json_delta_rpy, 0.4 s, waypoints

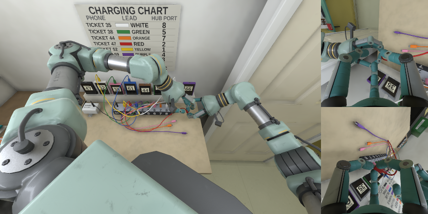R 470 132 107, -42 67 -61, -32 52 79, 10, tips 0 -12 132, 13 6 132, -13 6 132. L 446 139 181, 32 -52 -79, -79 31 -53, 32, tips 0 24 147, 21 -12 147, -21 -12 147. Base. Head 33 50. Camera 91 44 598, 54 35 -77, 55 -84 0

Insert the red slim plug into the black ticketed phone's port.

{"right": {"position": {"x": 0.1, "y": 0.1, "z": 0.0}, "grip": 0.00, "thumb": {"thumb_x": 0.0, "thumb_y": 0.0, "thumb_z": -0.8}, "index": {"index_x": -5.0, "index_y": -1.1, "index_z": -3.0}, "middle": {"middle_x": 5.1, "middle_y": -2.0, "middle_z": -3.1}}, "left": {"position": {"x": 7.2, "y": 5.1, "z": -15.5}, "rotation": {"roll": 6.4, "pitch": 2.9, "yaw": 0.7}, "grip": 0.17, "thumb": {"thumb_x": 0.0, "thumb_y": -3.3, "thumb_z": -1.2}, "index": {"index_x": -5.9, "index_y": 3.1, "index_z": -2.3}, "middle": {"middle_x": 4.9, "middle_y": 3.1, "middle_z": -2.3}}, "base": {"forward": 0.1, "left": 0.2, "turn_left": 0.0}, "head": {"pan": -0.2, "tilt": 0.0}}
